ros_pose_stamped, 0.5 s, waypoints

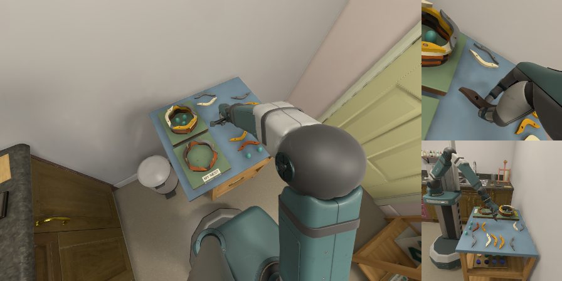R 225 593 88, -4 2 -100, 36 93 1, 4, tips 15 31 124, 16 58 126, 7 44 70. Base. Head 62 63. Camera -30 229 740, 21 40 -89, 88 -47 0
pose: {position: {x: 0.2246, y: 0.5928, z: 0.0879}, orientation: {x: -0.181, y: -0.983, z: -0.008, w: 0.023}}
gripper: {position: 0.0041}
thumb: {thumb_x: 0.0152, thumb_y: 0.0315, thumb_z: 0.1244}
index: {index_x: 0.0161, index_y: 0.0576, index_z: 0.1257}
middle: {middle_x: 0.0067, middle_y: 0.0437, middle_z: 0.0702}
base: {forward: 0.0000, left: 0.0000, turn_left: 0.000}
head: {pan: 1.083, tilt: 1.100}

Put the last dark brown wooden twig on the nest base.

pose: {position: {x: 0.1686, y: 0.4275, z: 0.1305}, orientation: {x: -0.182, y: -0.983, z: -0.005, w: 0.028}}
gripper: {position: 0.0000}
thumb: {thumb_x: 0.0153, thumb_y: 0.0356, thumb_z: 0.1235}
index: {index_x: 0.0160, index_y: 0.0543, index_z: 0.1241}
middle: {middle_x: 0.0067, middle_y: 0.0436, middle_z: 0.0700}
base: {forward: 0.0002, left: 0.0000, turn_left: 0.000}
